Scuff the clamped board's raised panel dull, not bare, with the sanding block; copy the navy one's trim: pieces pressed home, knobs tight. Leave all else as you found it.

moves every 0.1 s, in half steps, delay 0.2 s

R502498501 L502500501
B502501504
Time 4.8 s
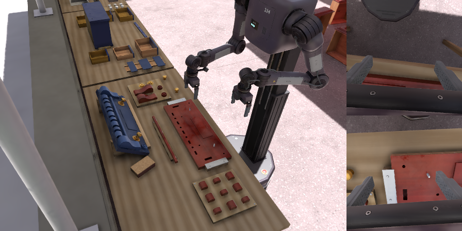C543 R528763580500600500542500409110e599712637 L591752532500600500542500409110e682703537

B509505513
B518510525
B526514537
B533518548
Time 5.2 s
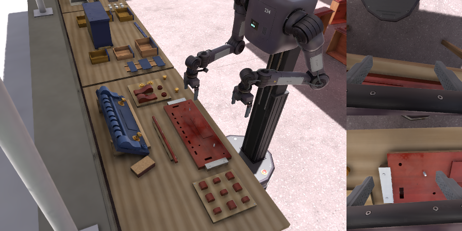C543 R526763573500600499546500411110e594712631 L592752527500600499546499411110e681703535

B539523558
B544526565
B547528570
B549529572
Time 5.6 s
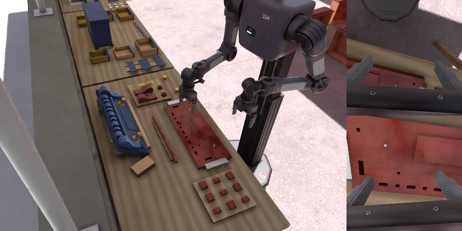C543 R520763537500600500561500420110e577712607 L592752503500600500560500420110e680703527

B549530573
B548529572
B546528569
B542525563
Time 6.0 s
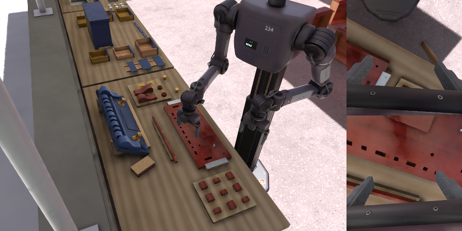C543 R522763490500600500577500436110e563712571 L600752473500600500577500436110e680703516

B537522556
B531518546
B524513535
B516508523
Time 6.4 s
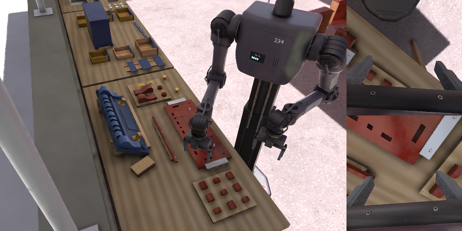C543 R532763454500600500587500451110e557712542 L612753451500600500587500451110e683703508

B507504511
hold
hold
hold
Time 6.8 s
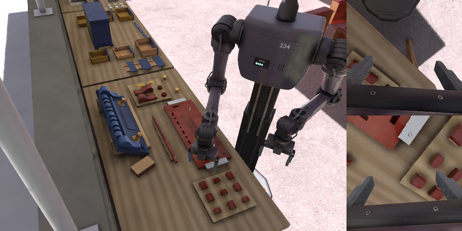C543 R536763446500600500589500455110e557712535 L615752447500600500589500454110e684703507

hold
hold
hold
hold
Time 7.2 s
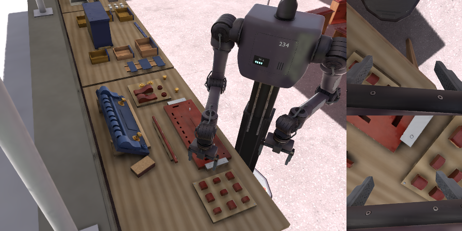C543 R535763446500600500589500455110e556712534 L615752447500600500589500454110e683703506

hold
hold
R498500499499500502500
R492500487497498505500 L500500500
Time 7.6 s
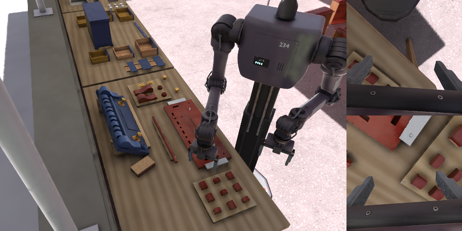C543 R535763446500600500589500455110e556712534 L615752447500600500589500454110e683703506

R482502469493496510500
R473504453490496515500
R463506440484496521500
R458506429479492520500e438490471
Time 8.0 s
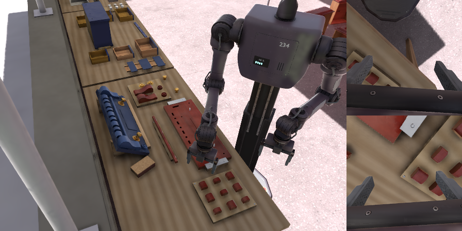C543 R532764440493600496590505456110e551712531 L615752447500600500589500454110e683703506

R452508427478492519500e427484466
R446512430478492514500e416476463
R441514441480492508500e413468461
R433516460486496500500e411458465
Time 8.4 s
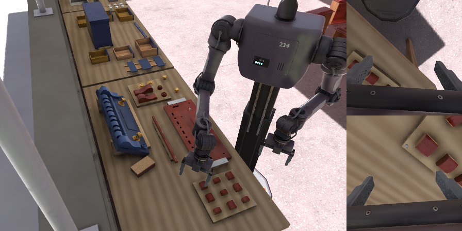C543 R521766423479596480591512460110e535708524 L615752447500600500589500454110e683703506

R422518487492500494500e410450466
R412516513501508488500e413442471
R403510541508516484500e420438476
R398498562513524480500e428436481
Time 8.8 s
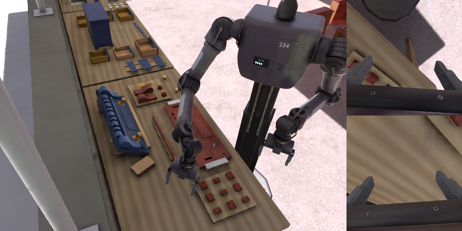C543 R504771419481595474591507459110e515697517 L615752447500600500589500454110e683703506

R400488578516530479500e437436487
R410478584518534481500e446440491
R423472583519536482500e457446493
R440468573517534485500e468456493
